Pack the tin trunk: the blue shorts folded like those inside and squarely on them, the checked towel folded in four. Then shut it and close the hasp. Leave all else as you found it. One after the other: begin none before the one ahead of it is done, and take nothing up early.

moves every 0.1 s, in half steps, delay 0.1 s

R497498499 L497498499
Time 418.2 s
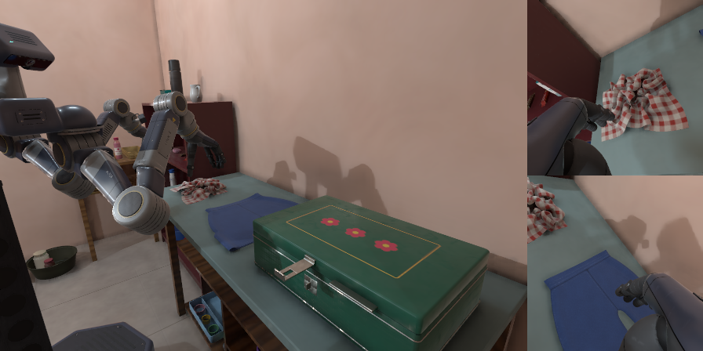C516 R447559474500600500553500585096t515488623i521606624m504606625r487607622l472604602e429562397 L383562535500600500447500415096t515512623i521394624m504394625r487393622l472396602e346564464

B501497498
B502490492
B504480483
B506469475
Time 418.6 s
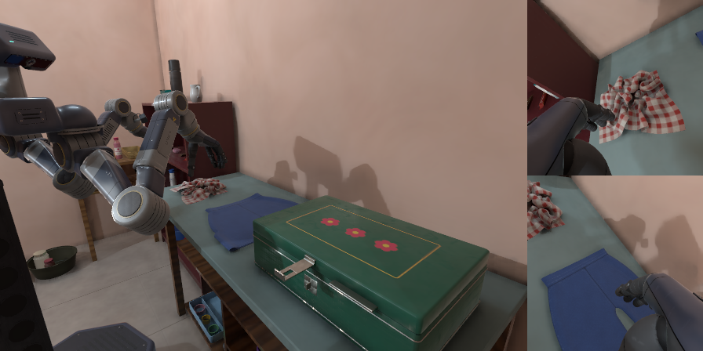C516 R451559470500600500555500584096t515488623i521606624m504606625r487607622l472604602e432562393 L388561532500600500445500416096t515512623i521394624m504394625r487393622l472396602e351564462

L505500496 B507460469
B508453463
B509448459
B509445456
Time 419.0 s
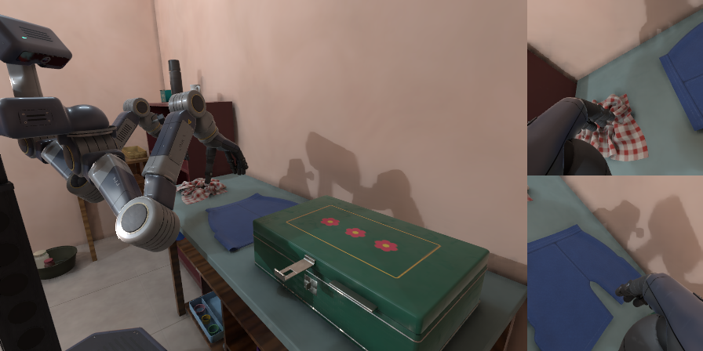C516 R472559447500600500564500577096t515488623i521606624m504606625r487607622l472604602e444562373 L416562516500600500436500423096t515512623i521394624m504394625r487393622l472396602e371564450

B509443454
B509443454
B509445456
B509449460
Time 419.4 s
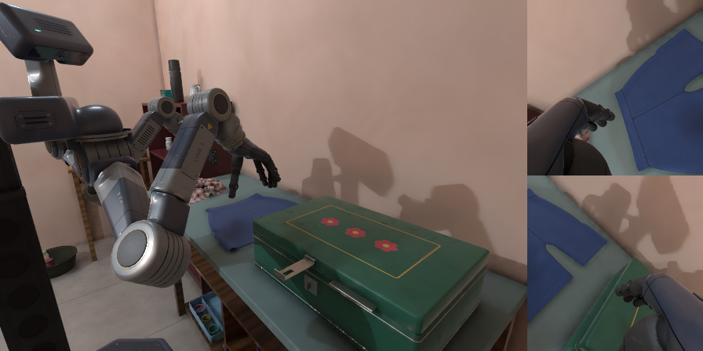C516 R494559415500600500574500568096t515488623i521606624m504606625r487607622l472604602e455562346 L448562491499600500426500432096t515512623i521394624m504394625r487393622l472396602e393564432

B508455464
B507463470
B505472477
B503482485
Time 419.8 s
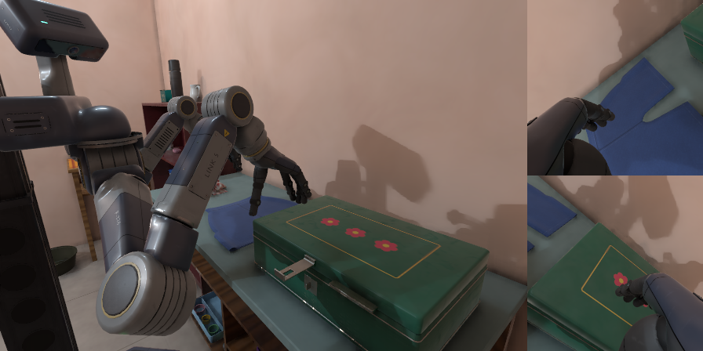C516 R506559390500600500580500560096t515488623i521606624m504606625r487607622l472604602e461562327 L468562470499600500420500440096t515512623i521394624m504394625r487393622l472396602e407564419

B502492493
hold
hold
hold
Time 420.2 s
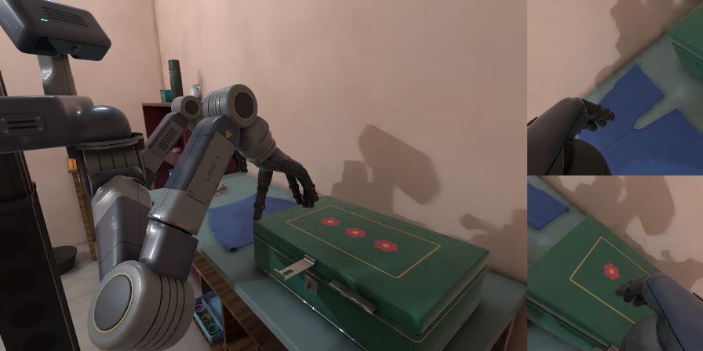C516 R506559390500600500580500560096t515488623i521606624m504606625r487607622l472604602e461562324 L469561470500600500420500440096t515512623i521394624m504394625r487393622l472396602e409564417

hold
R498508470508500489500
R496516446515500477500
R494518438520500472500e414610529
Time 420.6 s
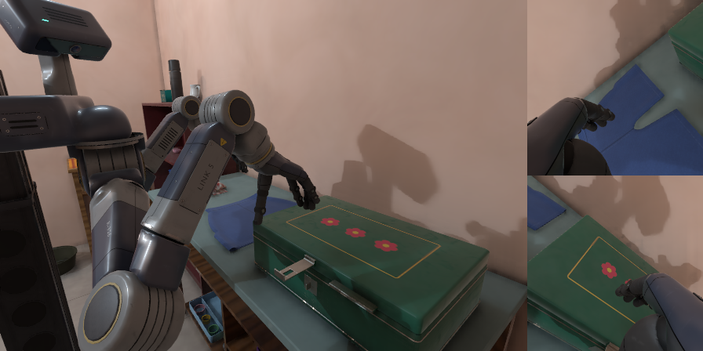C516 R507561382511599508580487559096t515488623i521606624m504606625r487607622l472604602e452571324 L469561469500600500420500441096t515512623i521394624m504394625r487393622l472396602e409564417

R494518438520500472500e432616562 L495498503
R497520439518502473500e447606579
R499522438518502473500e458588587
R498522436518500473500e469570586
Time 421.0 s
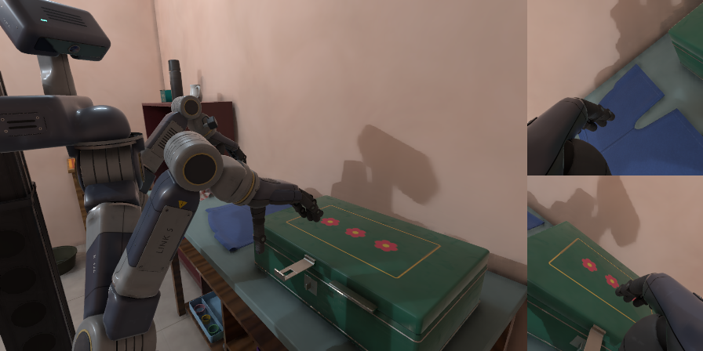C516 R507565370528594521576465555096t515488623i521606624m504606625r487607622l472604602e439594340 L469561470500600500420500441096t515512623i521394624m504394625r487393622l472396602e409564417

R496520437518500473500e481552579
R497522439517500476500e490538570
R497522439517500476500e496528560
R497522439518500473500e501520548
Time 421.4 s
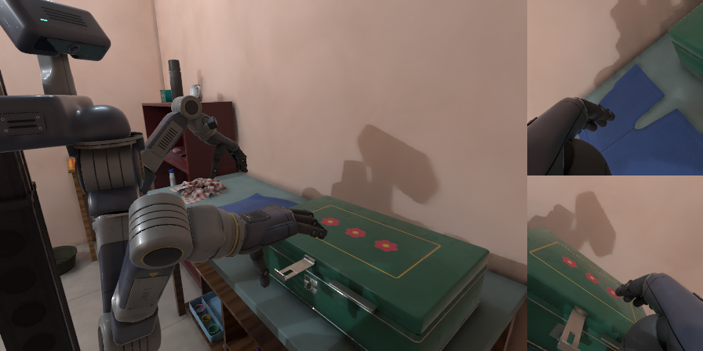C516 R508570357546582534567443548096t515488623i521606624m504606625r487607622l472604602e436603356 L469561470500600500420500441096t515512623i521394624m504394625r487393622l472396602e409564417

R497522439518500473500e505514538
R497522439518502473500e511508526
R499522443517502476500e513504518
R499514465511500486500e511500508
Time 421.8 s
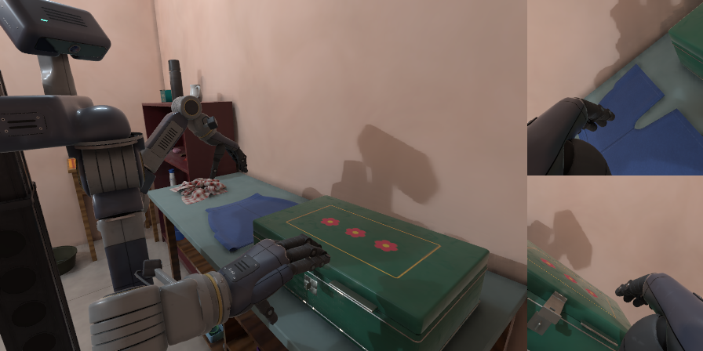C516 R508574344561566544554425538096t515488623i521606624m504606625r487607622l472604602e438606363 L469561470500600500420500441096t515512623i521394624m504394625r487393622l472396602e409564417

hold
hold
hold
hold
